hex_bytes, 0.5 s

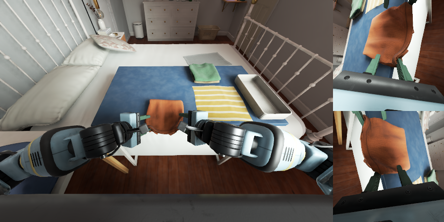R 66 393 256, -40 64 65, 1 -71 70, 46. L -82 397 249, 42 65 64, 1 70 -71, 46. Base. Head 0 52. Camera 1230, 0 78 62, 100 0 0

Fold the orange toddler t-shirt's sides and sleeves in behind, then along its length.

8167D3808810813816A3E8058247F47EC7FC823A7B800800800800800
